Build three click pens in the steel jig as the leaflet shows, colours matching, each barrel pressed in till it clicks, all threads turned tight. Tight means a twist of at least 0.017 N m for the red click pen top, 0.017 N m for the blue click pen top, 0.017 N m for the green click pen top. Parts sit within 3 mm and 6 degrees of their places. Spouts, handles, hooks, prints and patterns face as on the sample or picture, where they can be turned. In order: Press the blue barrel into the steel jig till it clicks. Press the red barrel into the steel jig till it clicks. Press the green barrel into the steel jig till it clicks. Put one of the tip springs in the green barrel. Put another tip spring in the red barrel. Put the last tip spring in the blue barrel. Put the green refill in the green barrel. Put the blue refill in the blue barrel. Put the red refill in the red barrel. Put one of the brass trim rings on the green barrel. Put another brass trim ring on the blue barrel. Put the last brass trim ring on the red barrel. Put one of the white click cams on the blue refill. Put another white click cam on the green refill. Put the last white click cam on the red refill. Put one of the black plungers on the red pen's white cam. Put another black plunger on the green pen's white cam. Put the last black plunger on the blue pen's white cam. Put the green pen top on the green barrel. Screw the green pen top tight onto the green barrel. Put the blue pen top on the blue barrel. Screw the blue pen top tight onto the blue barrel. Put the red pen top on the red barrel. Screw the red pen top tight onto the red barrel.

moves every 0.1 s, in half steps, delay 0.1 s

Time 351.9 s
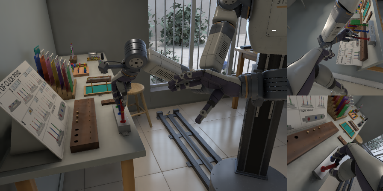C523 R475582433500600500439500579022t514528624i524565625m506566626r490541560l479540555e557571448 L526560380417552481547549427096t515512623i521394624m504394625r487393622l472396602e655551389

R502500502500388500500r500499505l500500502
R502498502498384500500r500500502
R500498502498384500500r500500502l500500502
R500498502498382500500e478520594
R498498502498382500500l500500502
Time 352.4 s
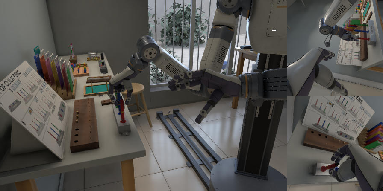C523 R476582433501600500400501495023t515528624i524566625m506566626r490540565l478539558e558580469 L526560381417552481547549427096t515512623i521394624m504394625r487393622l472396602e655551389

R499498504498384500500l501500501
R498500502498382500500l501500501
R498500502498386500500
R498498502498396498500e435468543
R498498502498412498500
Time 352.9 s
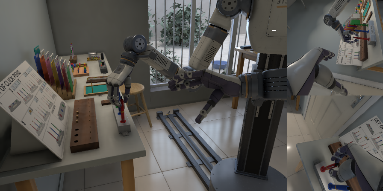C523 R475581433499600501451500413023t515528624i524566625m506566626r490540566l479539559e544576486 L526560381417552481547549427096t515512623i521394624m504394625r487393622l472396602e655551389

R498498502498446498500
hold
hold
R500500500500500500500
hold
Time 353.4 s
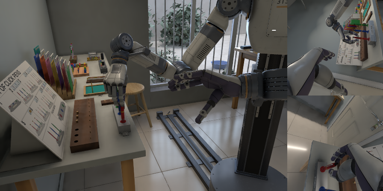C523 R475581433500600500481500402023t515528624i524566625m506566626r490540566l479539559e540573488 L526560381417552481547549427096t515512623i521394624m504394625r487393622l472396602e655551389

hold
Rt500504500i500495500m500495500
hold
Rt500504500i500495500m500494500
Rt500504500i500495500m500494500
Ri500495500m500494500
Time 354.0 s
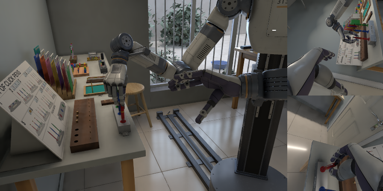C523 R475581433500600500481500402013t515532624i524561625m506560626r490540566l479539559e540573488 L526560381417552481547549427096t515512623i521394624m504394625r487393622l472396602e655551389

Rt500504500i500495500m500494500
Rt500504500i500495500m500494500
Rt500499500m500495499
Rt501504499i499498499m500498498
Rt501509497i499497498m500498497r500500497l500500498
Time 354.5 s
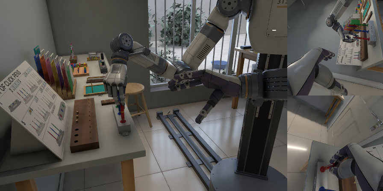C523 R475581433500600500481500402006t515533625i524555626m506553626r490540566l479539559e540573488 L526560381417552481547549427096t515512623i521394624m504394625r487393622l472396602e655551389

Rt501513496i499496498m500497498
Rt501511496r500500497l501500497
R500500500500512500500t501510497i498494498r500500497
R500500498500532500500i498493498m500496498r500500497l501501498
R502500498500560500500r500500497l500500498
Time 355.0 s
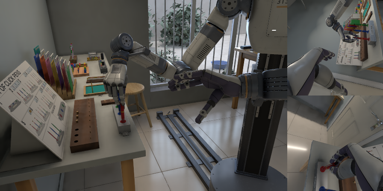C523 R475581433500600500476500403003t515537624i524556626m506554625r490540562l479539556e541575487 L526560381417552481547549427096t515512623i521394624m504394625r487393622l472396602e655551389

R502500498502588500500r500500497l500500498e556530467
R502500500502606500500
R502500498500612500500t504510497i499495498r500501497l500501498
R500502498500612502500
R500502498502612500500t506510497i499496498m499494497l500501498e537504431
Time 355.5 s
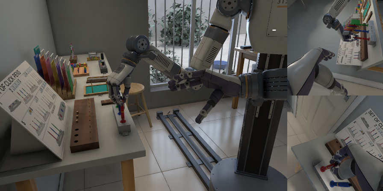C523 R476581433501600500419500442003t512536624i524554625m506555625r490540559l479540553e553580479 L526560381417552481547549427096t515512623i521394624m504394625r487393622l472396602e655551389

R500500498502612500500e516494437
R500500498502614500500t508510497r500501499l500501499
R498500498502614500500
R499500496502612500500
R499500496502614500500i498494498m500496498r499501499
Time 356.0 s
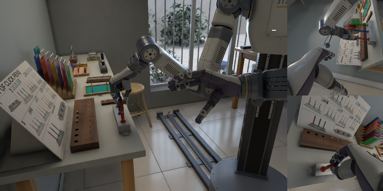C523 R475581433500600499410501543002t512537623i524555625m505554625r490542556l478541551e558576457 L526560381417552481547549427096t515512623i521394624m504394625r487393622l472396602e655551389

R500502498502612500500
R498502500502612500500
R496500502502612500500e470412405
R496500501502606498500t508509498r500501500e475396398
R501502496500594498500e474390411
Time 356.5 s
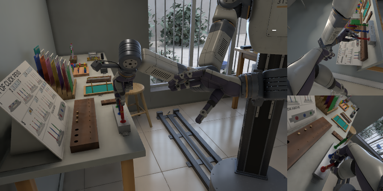C523 R475581433499600499475500597002t513537623i524555625m505553625r490542556l478542551e553563439 L526560381417552480547549427096t515512623i521394624m504394625r487393622l472396602e655551389

R501502496502568500500e477416445
R502500500502534500500t507508498m500497499
Rt506506498i499495498
Rt507507498i498494498
R498502500t507508498
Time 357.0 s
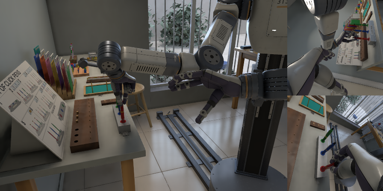C523 R475581433500600500523500597002t513537624i524555625m505553625r490543556l478542551e549547427 L526560381417552481547549427096t515512623i521394624m504394625r487393622l472396602e655551389

Rt507510497i498493498
R498502500500504500500
R500502500500518500500e491478491
R500502500500530500500i498493497e484460484
R500502500500534500500e480454484
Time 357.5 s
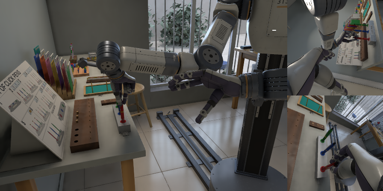C523 R475582433500600500531500595002t513537624i524555626m505553625r490543556l478542551e547543425 L526560381417552481547549427096t515512623i521394624m504394625r487393622l472396602e655551389

R498504500500536500500e476452489
R500504500500536500500e475456493
R500504500500532500500
R500504500500520500500e486478500
hold
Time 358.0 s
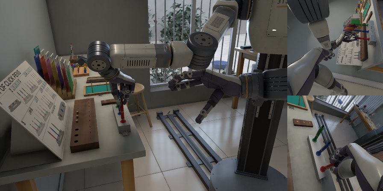C523 R475582433500600500556500583002t513537624i524555625m505553625r490543556l478542551e542533424 L526560381417552481547549427096t515512623i521394624m504394625r487393622l472396602e655551389

hold
hold
R500504498500512498500e490488501
R500504498500524498500
R500504500500520500500e486480502
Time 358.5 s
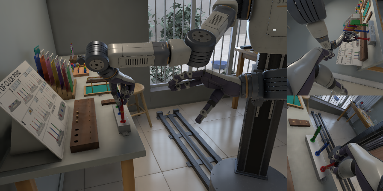C523 R475582433500600500562500579002t513537624i524555625m505553625r490543556l478542551e540531424 L526560381417552481547549427096t515512623i521394624m504394625r487393622l472396602e655551389

hold
hold
hold
hold
hold
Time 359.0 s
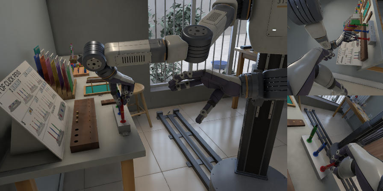C523 R475582433500600501567500575002t514537624i524556625m505553625r490543556l478542551e540529424 L526560381417552481547549427096t515512623i521394624m504394625r487393622l472396602e655551389

hold
hold
hold
hold
hold
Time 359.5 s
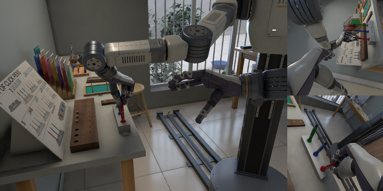C523 R475582433500600501567500575002t514537624i524556625m505553625r490543556l478542551e540529424 L526560381417552481547549427096t515512623i521394624m504394625r487393622l472396602e655551389

hold
hold
R498504500498510500500
R498504500498520500500e484482504
R498504500500518500500
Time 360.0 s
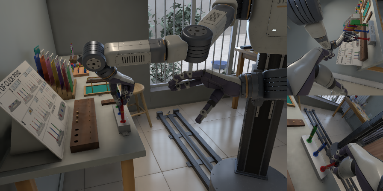C523 R475582433500600500570500572002t513537624i524556625m505553625r490543556l478542551e538528424 L526560381417552481547549427096t515512623i521394624m504394625r487393622l472396602e655551389

hold
hold
R500504500
hold
hold
